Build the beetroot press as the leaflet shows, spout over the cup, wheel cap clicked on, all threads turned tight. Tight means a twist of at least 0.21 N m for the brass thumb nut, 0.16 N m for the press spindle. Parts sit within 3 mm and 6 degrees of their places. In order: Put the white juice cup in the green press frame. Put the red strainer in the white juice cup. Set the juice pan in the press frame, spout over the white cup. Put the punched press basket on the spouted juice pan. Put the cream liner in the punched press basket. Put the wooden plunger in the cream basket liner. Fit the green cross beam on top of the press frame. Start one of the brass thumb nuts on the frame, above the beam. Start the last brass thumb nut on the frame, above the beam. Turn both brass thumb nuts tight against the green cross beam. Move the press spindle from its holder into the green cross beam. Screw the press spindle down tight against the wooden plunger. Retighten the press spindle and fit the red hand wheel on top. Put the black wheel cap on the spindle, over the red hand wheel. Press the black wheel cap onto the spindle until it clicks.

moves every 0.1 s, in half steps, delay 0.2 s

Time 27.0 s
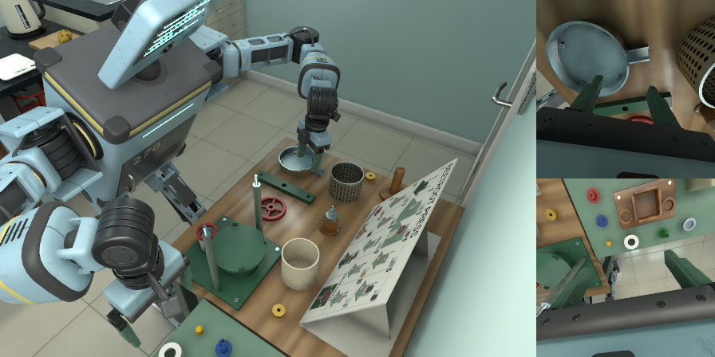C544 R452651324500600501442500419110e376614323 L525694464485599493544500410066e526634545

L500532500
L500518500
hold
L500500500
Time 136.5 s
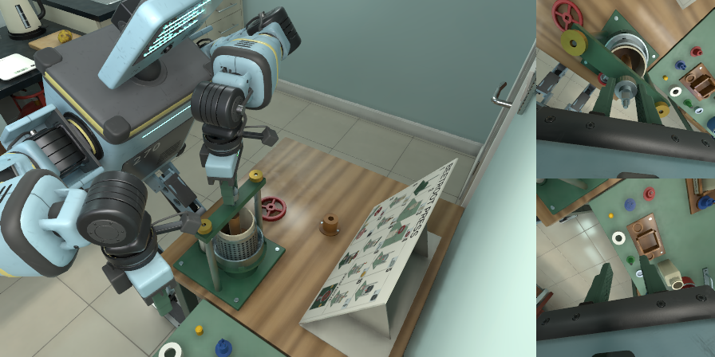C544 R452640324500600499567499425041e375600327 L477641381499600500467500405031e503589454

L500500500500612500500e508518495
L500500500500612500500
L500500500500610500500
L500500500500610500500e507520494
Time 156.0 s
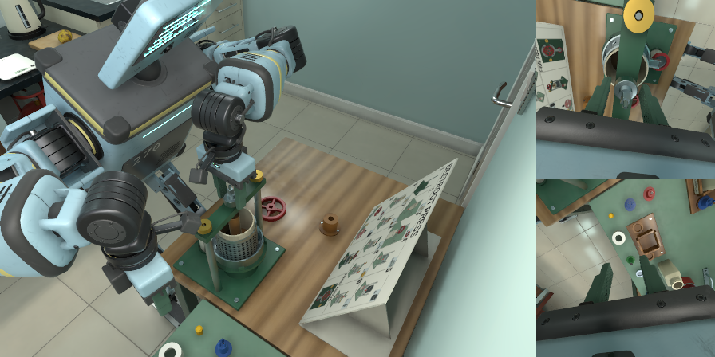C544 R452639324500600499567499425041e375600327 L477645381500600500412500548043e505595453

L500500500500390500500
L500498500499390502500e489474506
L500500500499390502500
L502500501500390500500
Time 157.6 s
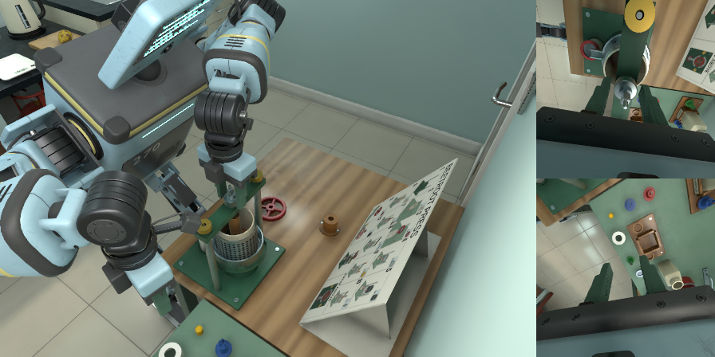C544 R452639324500600499567499425041e376600327 L478644382499600500578501438043e493577457

L500500500500500500460
L500500500500500500464
hold
L500500500500502500500
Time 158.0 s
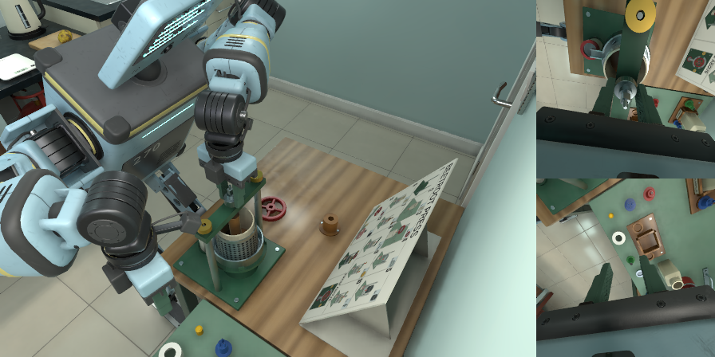C544 R452639324500600499567499425041e375600327 L477644382499600500578501438031e493577457

L500502500500536500500e527526497
L500502500500582500500e559564491
L501502498500606500500
L501502498499612502500
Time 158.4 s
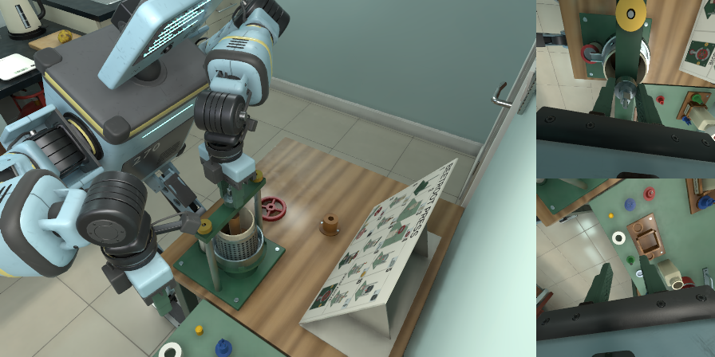C544 R452639324501600499567499425041e375600327 L477644382499600500548501412031e499583456

L501502498499614502500
L501502498500616500500
L501502498500614500500e511526494
L501502498500614500500
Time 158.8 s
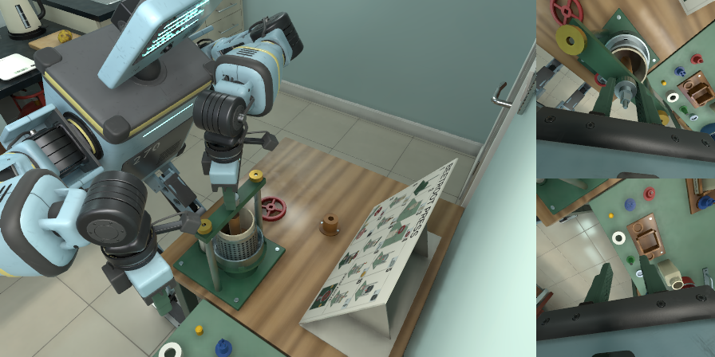C544 R452639324500600499567499425041e375600327 L477645381499600500474500403031e504592454

L501502498500614500500e508522495
L501502498500614500500
L501502498500610500500e503510497
L500502500500606500500
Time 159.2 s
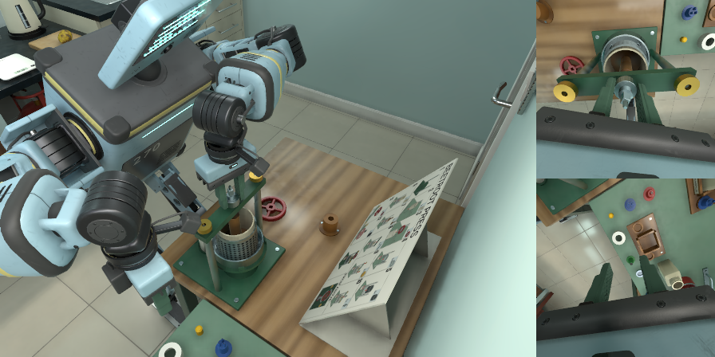C544 R452639324501600499567499425041e375600327 L477645381499600500410500457031e506597452

L500502500500606500500e503510497
L498502499500610500500
L498502499500614500500
L500502500500614500500e504516495
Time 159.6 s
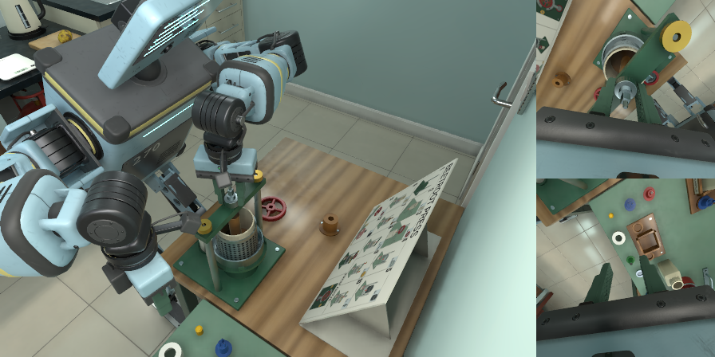C544 R452639324500600499567499425041e376600327 L477645381500600500412500547031e507599452

L500502500500614500500
L500502500500614500500
L500502500500614500500e503514497
L500502500500614500500
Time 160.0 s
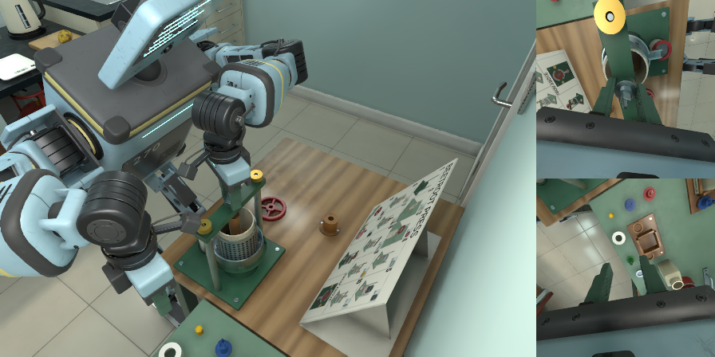C544 R452639324501600499567499425041e375600327 L477645381499600500479500598031e508604451

L500502500500614500500
L500502500500616500500e503516497
L500502500500618500500
L499502502500618500500e503510499
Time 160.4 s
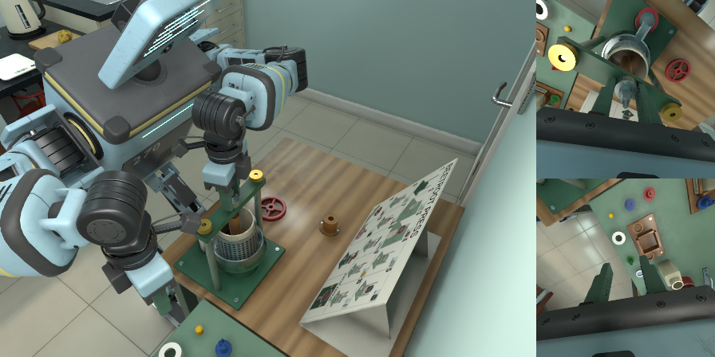C544 R452639324501600499567499425041e375600327 L477645382499600500560501580032e509607450

L499502502498618499500
L500500500500616500500
L500500500500590500500e501508498
L500502500500546500500
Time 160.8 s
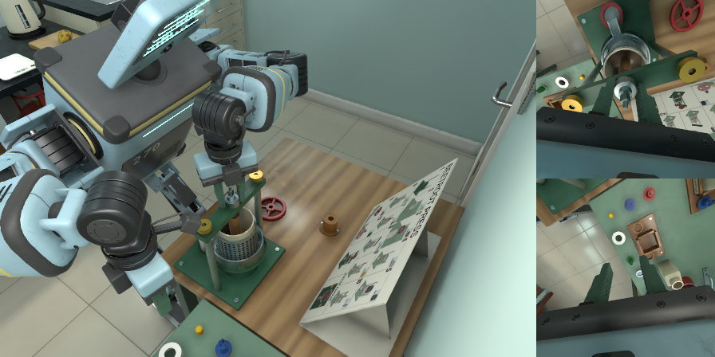C544 R452639324500600499567499425041e375600327 L477645382499600500600501509031e509610449

hold
hold
hold
L500500500500502500540
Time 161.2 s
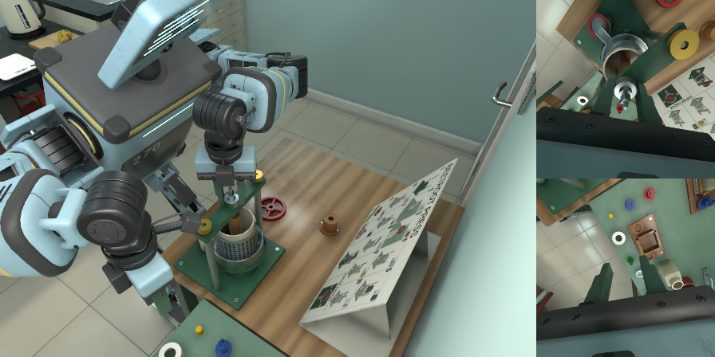C544 R452639324500600499567499425041e375600327 L477645382499600499600501498031e509610450

L500502500500502500540
L500500500500502500540
L500500500500500500540
L500500500500500500540
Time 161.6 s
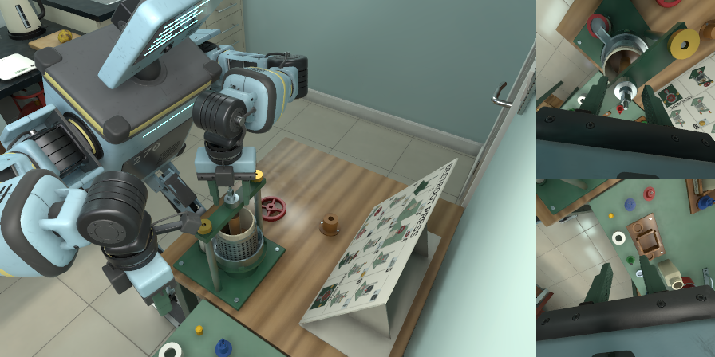C544 R452639324500600499567499425041e375600327 L477646382499600499600501497073e509610450

hold
hold
hold
L500484500e497484503
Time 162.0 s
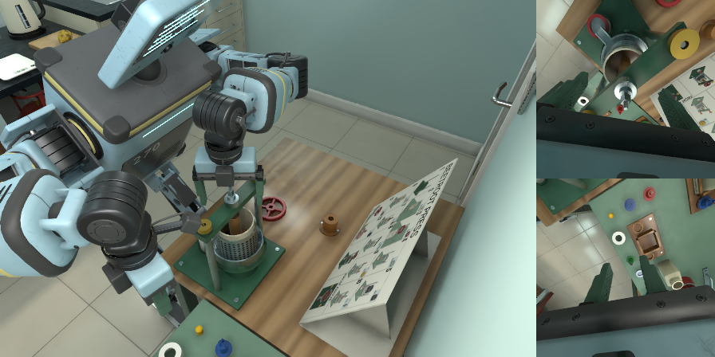C544 R452639324500600499567499425041e375600327 L477646382499600499600501497106e509610450

L500458500e489456506
L502440501e484448507
L503436503e485458505
L512458520
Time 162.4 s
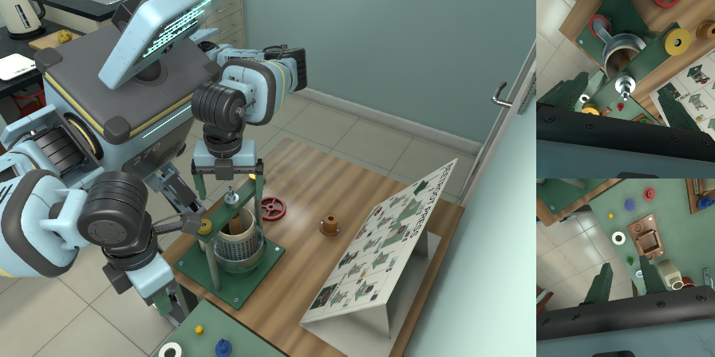C544 R452639324500600499567499425041e376600327 L477638382499600499600501497106e507603450

L527498540500498500500
L542536563500494500500
L548562581499488502500e574538576
L545578588500484500500e570540585
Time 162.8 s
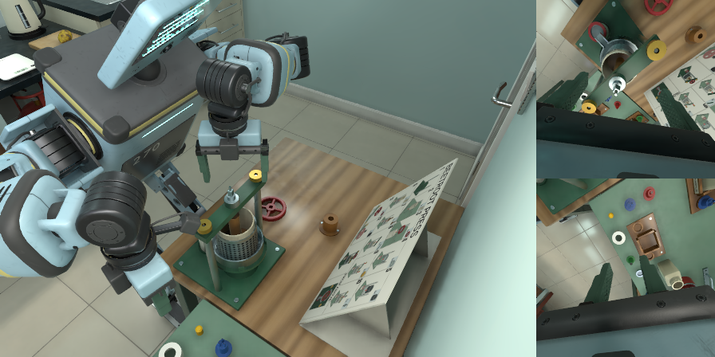C544 R452640324501600499567499425041e375600327 L483636390499600499600501499106e514603458

L537586587502484501500
L530592582502484501500
L527596579502482501500
L523600573500484500500e533554575
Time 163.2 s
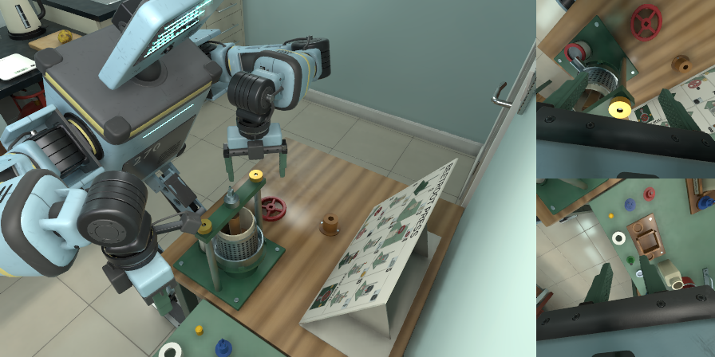C544 R452639324501600499567499425041e375600327 L491655409499600499599501511106e528613476

L518606569500490500500e525554569
L514610559502494501500e518556560
L510614547e510566547
L505602532500500500500e504568534
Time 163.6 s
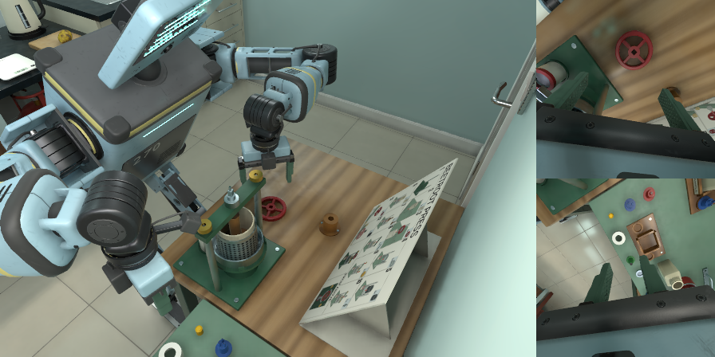C544 R452639324501600499567499425041e375600327 L496681426499600500598501521106e534626492

L502580518
L500548504
L502520501
hold
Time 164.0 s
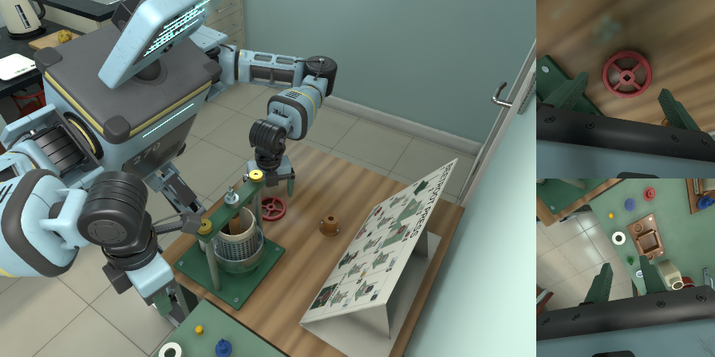C544 R452639324500600499567499425041e375600327 L496696429499600500598501520106e534637497

hold
hold
L501522498
L503542497
L503542499
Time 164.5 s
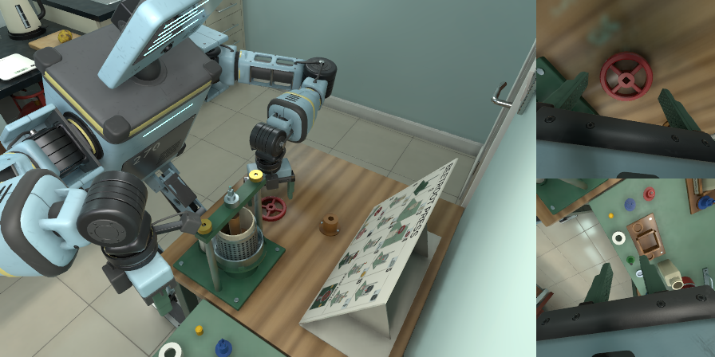C544 R452639324501600499567499425041e375600327 L496700429499600500598501520106e534639497

L501530498
L500516500
L500506500
hold
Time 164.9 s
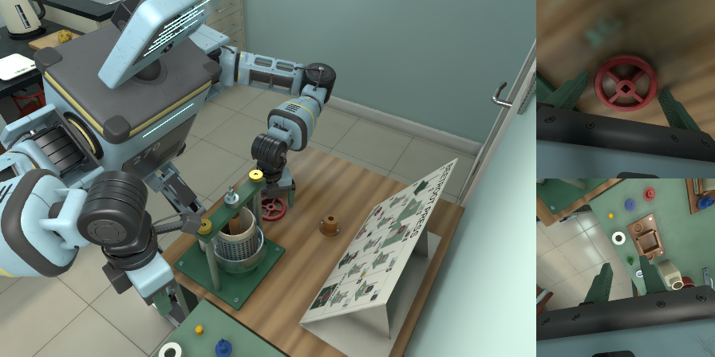C544 R452639324500600499567499425041e375600327 L496705429499600500598501520106e534643497

hold
L500500500500500500460
L500500500500500500460
L500500500500500500460
L500500500500500500460
